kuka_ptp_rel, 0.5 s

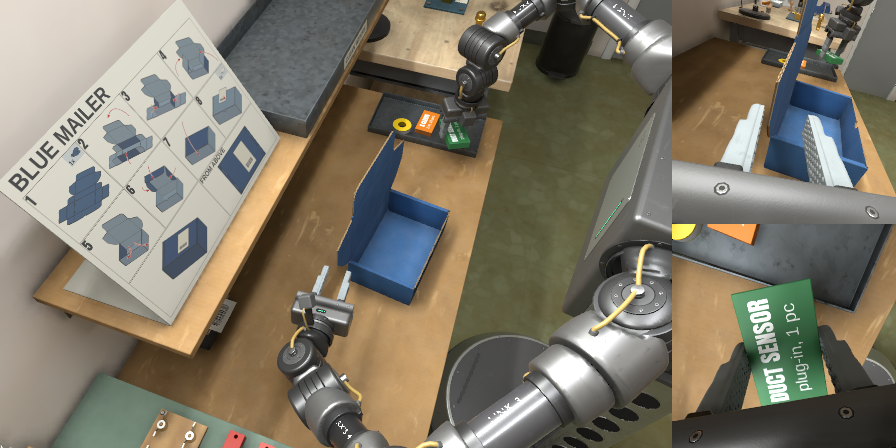R joints 98 43 -120 110 -67 -11 26, 495 -341 112, 11 -10 -99, -77 -64 -2, 57. L joints 62 63 -97 94 5 43 62, 528 251 190, 24 -96 -14, -97 -24 0, 35. Torso joints 768. Base. Camera 269 705 1073, 29 -52 -80, -87 -50 0

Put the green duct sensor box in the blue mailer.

R: PTP_REL {A1 0.41, A2 -10.44, A3 2.97, A4 4.59, A5 0.26, A6 0.17, A7 -5.48}
R: GRIP(54.3)
L: PTP_REL {A1 0.15, A2 0.10, A3 0.02, A4 0.21, A5 -0.12, A6 -0.12, A7 0.06}
SET_torso({t1 -1.3})
